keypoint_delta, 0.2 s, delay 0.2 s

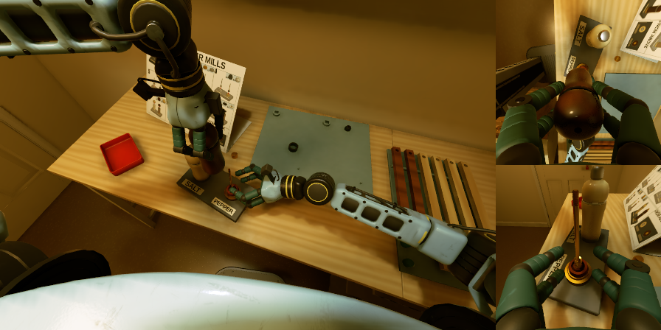R -25 515 257, -88 40 24, 26 0 97, 38, tips 19 -27 131, 19 28 131, -19 28 131, -19 -28 131. L -85 310 249, 4 100 1, 26 -2 97, 35, tips 19 25 130, 19 -25 131, -19 -26 131, -19 27 131. Base. Camera 608, 0 84 54, 100 0 0

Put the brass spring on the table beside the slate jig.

R498500500510500533492500467t500516495i500476492m500477493r500524493 L419478482496501484503500514t500488497i500521493m500522492r500477492 B500500500
